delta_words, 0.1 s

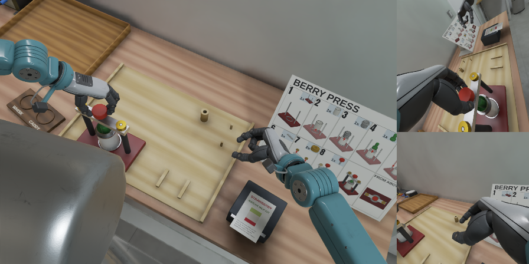R 137 735 402, -71 67 23, 31 0 95, 15, tips 15 25 125, 15 68 126, 7 44 74. L -216 764 514, -1 100 0, -96 -1 -26, 33, tips 15 -22 124, 21 -70 126, 4 -71 125. Camera 960, 4 86 51, 100 -5 0

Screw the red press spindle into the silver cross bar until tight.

R right 0 open 1t500500500i500500500m499500500 L left 1 away 1 cw 17 close 15t500490498i500508498m500504499
